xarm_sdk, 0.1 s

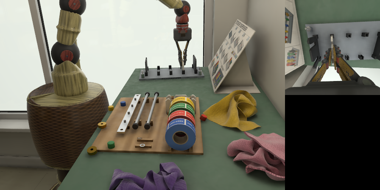R 531 346 65, -1 0 -100, -98 -19 1, 7. Camera 690 -1101 450, -25 90 -36, 97 24 -7
arm.set_servo_cartesian([530.8, 346.2, 65.3, 179.4, -0.1, -79.2])
arm.set_gripper_position(44)

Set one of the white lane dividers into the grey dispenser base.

arm.set_servo_cartesian([530.7, 346.2, 65.5, 179.5, -0.1, -79.2])
arm.set_gripper_position(122)
